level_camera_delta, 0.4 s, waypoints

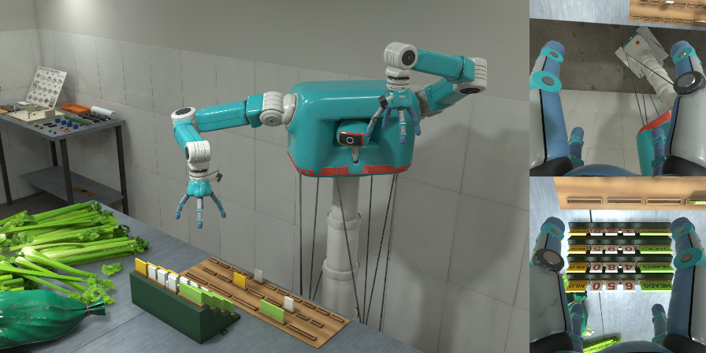R -201 759 1625, 0 100 -1, 8 -1 -100, 126, tips 0 -73 123, 73 0 123, 0 73 123, -73 0 123. L 365 442 1504, 0 100 0, -99 0 -14, 126, tips 0 73 123, 73 0 123, 0 -73 123, -73 0 123. Base. Camera 1063, 0 36 93, 100 -1 0

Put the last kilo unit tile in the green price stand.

R512498502500500499500t500500500i499500500m500500500r500500500 L500500500 B500500499
